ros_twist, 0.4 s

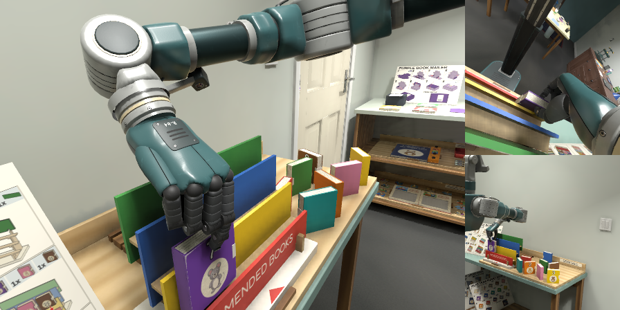R 406 168 186, -2 1 -100, -100 7 2, 9, tips 15 30 124, 16 62 126, 6 46 63, -10 42 56, -22 42 51. Base. Camera 219 344 373, 59 -74 -34, -79 -61 -5

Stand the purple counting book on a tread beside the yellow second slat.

twist: {linear: {x: 0.002, y: 0.002, z: -0.043}, angular: {x: 0.00, y: 0.00, z: 0.00}}
gripper: {position: 0.000}
thumb: {thumb_x: 0.000, thumb_y: 0.000, thumb_z: 0.000}
index: {index_x: 0.000, index_y: 0.000, index_z: 0.000}
middle: {middle_x: 0.000, middle_y: 0.000, middle_z: 0.000}
ring: {ring_x: 0.000, ring_y: 0.000, ring_z: 0.000}
little: {little_x: 0.000, little_y: 0.000, little_z: 0.000}
cmd_vel: {linear: {x: 0.000, y: 0.000}, angular: {z: 0.000}}
